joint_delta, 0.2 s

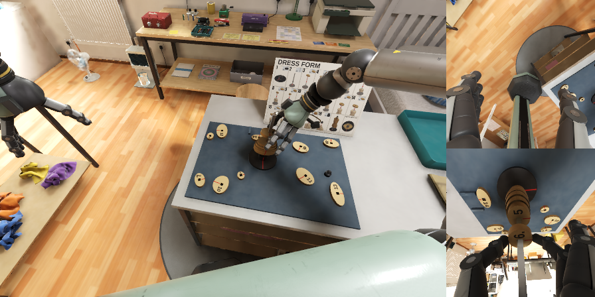R joints 109 65 -123 103 -46 23 -28, 524 -271 180, 15 52 -84, -95 30 2, 38, tips 0 -29 145, 23 85 142, 0 27 147, -23 85 142. L joints 139 46 -134 101 -79 30 -112, 495 343 333, 1 1 -100, 40 -92 0, 126, tips 0 76 145, 23 -74 147, 0 -74 147, -23 -74 147. Torso joints 737. Base. Camera 98 -15 681, 60 -11 -79, -19 -98 0

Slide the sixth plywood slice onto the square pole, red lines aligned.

R458500496489540490484485t500505499i500501499m500493499r500500499 B500500500
